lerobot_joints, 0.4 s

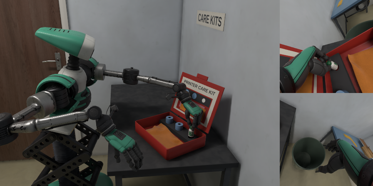R joints 107 112 -87 128 -112 64 -139, 428 -467 161, 8 -2 -100, 94 -34 9, 70, tips 15 4 125, 21 89 125, 4 90 126, -12 90 122, -28 92 108. L joints 96 1 -82 37 91 -48 -17, 718 -76 94, 8 -8 -99, -66 75 -11, 1, tips 17 -32 124, 26 -55 127, 5 -41 119, -10 -43 56, -22 -42 51. Torso joints 176. Base. Camera 532 -1169 716, -8 93 -37, 100 8 0
{"right_j1.pos": 107.3, "right_j2.pos": 112.0, "right_j3.pos": -86.6, "right_j4.pos": 128.0, "right_j5.pos": -112.2, "right_j6.pos": 63.9, "right_j7.pos": -139.4, "right_grip.pos": 73, "right_thumb_x.pos": 15.2, "right_thumb_y.pos": 4.4, "right_thumb_z.pos": 124.8, "right_index_x.pos": 21.0, "right_index_y.pos": 89.0, "right_index_z.pos": 125.0, "right_middle_x.pos": 3.8, "right_middle_y.pos": 89.6, "right_middle_z.pos": 125.6, "right_ring_x.pos": -12.4, "right_ring_y.pos": 90.0, "right_ring_z.pos": 122.0, "right_little_x.pos": -27.6, "right_little_y.pos": 91.8, "right_little_z.pos": 108.3, "left_j1.pos": 96.2, "left_j2.pos": 1.0, "left_j3.pos": -81.5, "left_j4.pos": 37.4, "left_j5.pos": 91.1, "left_j6.pos": -47.9, "left_j7.pos": -17.3, "left_grip.pos": 1, "left_thumb_x.pos": 16.5, "left_thumb_y.pos": -32.4, "left_thumb_z.pos": 123.9, "left_index_x.pos": 26.2, "left_index_y.pos": -55.5, "left_index_z.pos": 127.1, "left_middle_x.pos": 5.3, "left_middle_y.pos": -41.3, "left_middle_z.pos": 118.9, "left_ring_x.pos": -9.8, "left_ring_y.pos": -42.7, "left_ring_z.pos": 55.7, "left_little_x.pos": -21.9, "left_little_y.pos": -41.6, "left_little_z.pos": 51.1, "t1.pos": 175.6, "forward.pos": 0.0, "left.pos": 0.0, "turn_left.pos": 0.0}

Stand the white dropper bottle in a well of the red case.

{"right_j1.pos": 107.3, "right_j2.pos": 112.1, "right_j3.pos": -86.6, "right_j4.pos": 128.0, "right_j5.pos": -112.2, "right_j6.pos": 63.9, "right_j7.pos": -139.4, "right_grip.pos": 73, "right_thumb_x.pos": 15.3, "right_thumb_y.pos": 4.5, "right_thumb_z.pos": 124.8, "right_index_x.pos": 21.0, "right_index_y.pos": 89.1, "right_index_z.pos": 125.0, "right_middle_x.pos": 3.8, "right_middle_y.pos": 89.7, "right_middle_z.pos": 125.7, "right_ring_x.pos": -12.4, "right_ring_y.pos": 90.1, "right_ring_z.pos": 122.0, "right_little_x.pos": -27.6, "right_little_y.pos": 91.9, "right_little_z.pos": 108.3, "left_j1.pos": 95.5, "left_j2.pos": 1.0, "left_j3.pos": -81.5, "left_j4.pos": 37.5, "left_j5.pos": 90.8, "left_j6.pos": -47.3, "left_j7.pos": -17.3, "left_grip.pos": 0, "left_thumb_x.pos": 24.2, "left_thumb_y.pos": -57.3, "left_thumb_z.pos": 114.0, "left_index_x.pos": 16.6, "left_index_y.pos": -28.0, "left_index_z.pos": 113.3, "left_middle_x.pos": 5.3, "left_middle_y.pos": -41.5, "left_middle_z.pos": 119.0, "left_ring_x.pos": -10.7, "left_ring_y.pos": -42.4, "left_ring_z.pos": 56.1, "left_little_x.pos": -21.5, "left_little_y.pos": -41.6, "left_little_z.pos": 51.2, "t1.pos": 175.6, "forward.pos": 0.0, "left.pos": 0.0, "turn_left.pos": 0.0}
